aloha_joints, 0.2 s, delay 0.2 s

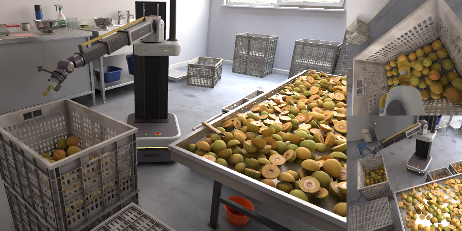R joints 35 78 176 179 0 -25 -153, 849 -554 807, 65 -46 -60, -73 -58 -35, 40. Torso joints 591. Camera 2241 -37 1276, -92 9 -39, 9 100 3
[0.606, 1.369, 0.176, 0.179, -0.007, -0.444, -2.674, 1.00, 0.591]

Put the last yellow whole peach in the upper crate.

done
